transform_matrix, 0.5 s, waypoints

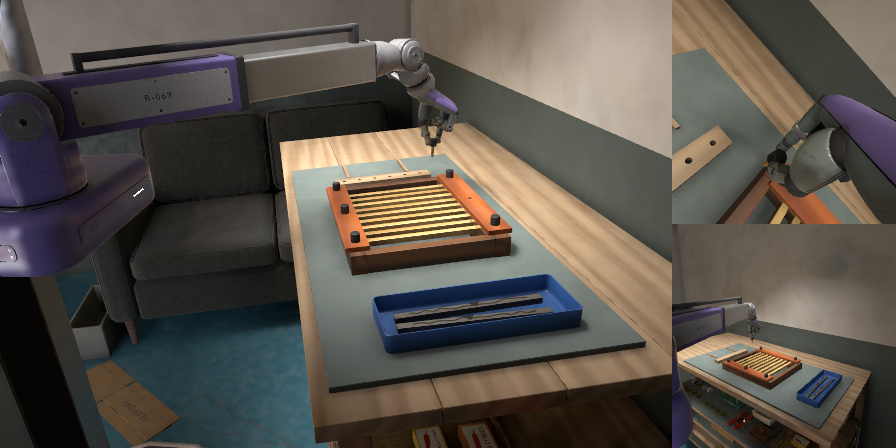R 683 565 142, -11 0 -99, 86 51 -10, 0, tips 15 34 122, 16 60 122, 7 33 70, -8 29 64, -17 31 56. Base. Camera 663 -749 521, -16 90 -41, 99 14 -7
matrix: -0.506 0.855 -0.114 0.683 0.861 0.509 -0.002 0.565 0.057 -0.099 -0.993 0.142; gripper: 0.000; thumb: 0.015 0.034 0.122; index: 0.016 0.060 0.122; middle: 0.007 0.033 0.070; ring: -0.008 0.029 0.064; little: -0.017 0.031 0.056
base: 0.000 0.000 0.000

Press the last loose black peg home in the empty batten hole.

matrix: -0.509 0.859 -0.051 0.745 0.860 0.509 -0.013 0.412 0.015 -0.050 -0.999 0.137; thumb: 0.018 0.057 0.112; index: 0.019 0.040 0.115; middle: 0.007 0.032 0.070; ring: -0.008 0.029 0.063; little: -0.016 0.031 0.057
